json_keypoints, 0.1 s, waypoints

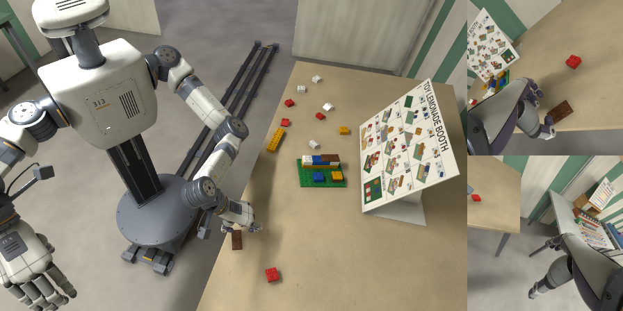R 540 -315 273, 0 0 -100, 100 0 0, 96, tips 15 -12 123, 21 106 124, 4 106 125, -13 107 122, -28 104 102. L 628 88 37, 0 0 -100, -66 -75 0, 27, tips 16 -18 107, 16 -77 108, 6 -43 74, -10 -40 66, -21 -39 60. Base. Camera 922 -151 838, -52 40 -76, 64 77 -3
{"right": {"points": [539.6, -315.1, 392.7, 481.5, -315.2, 272.7, 597.5, -315.1, 272.7], "thumb": [15.0, -12.0, 123.1], "index": [21.1, 105.6, 124.2], "middle": [4.0, 106.3, 125.3], "ring": [-12.5, 106.7, 121.6], "little": [-28.1, 104.4, 102.2]}, "left": {"points": [627.7, 87.5, 157.1, 612.2, 69.8, 37.1, 643.4, 105.4, 37.1], "thumb": [16.5, -17.7, 106.8], "index": [16.3, -76.6, 107.6], "middle": [6.3, -43.5, 74.2], "ring": [-9.6, -40.0, 66.0], "little": [-21.5, -39.0, 59.7]}, "base": [0.0, 0.0, 0.000]}

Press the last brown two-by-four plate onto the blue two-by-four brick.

{"right": {"points": [539.4, -314.7, 392.7, 481.5, -314.8, 272.7, 597.5, -314.7, 272.8]}, "left": {"points": [628.3, 71.3, 150.1, 613.9, 53.2, 30.1, 642.8, 89.4, 30.1], "thumb": [16.5, -17.5, 106.9], "index": [16.3, -76.7, 107.6], "middle": [6.2, -43.5, 74.3], "ring": [-9.7, -40.1, 65.6], "little": [-21.4, -39.1, 59.4]}, "base": [-0.1, 0.2, 0.000]}
